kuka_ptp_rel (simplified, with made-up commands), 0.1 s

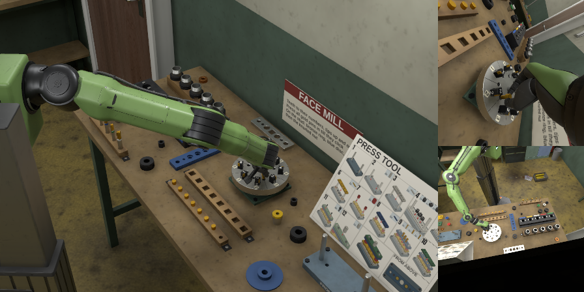R joints -44 76 61 31 33, 302 -663 894, 28 -38 -88, 83 56 2, 3, tips 15 33 124, 16 58 125, 7 45 64, -10 43 56. Torso joints 803. Base. Camera -1043 -579 2063, 78 3 -62, 4 -100 -1

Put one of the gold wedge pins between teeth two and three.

PTP_REL {A1 0.37, A2 -0.59, A3 0.28, A4 -1.29, A5 -0.03}
GRIP(0.5)
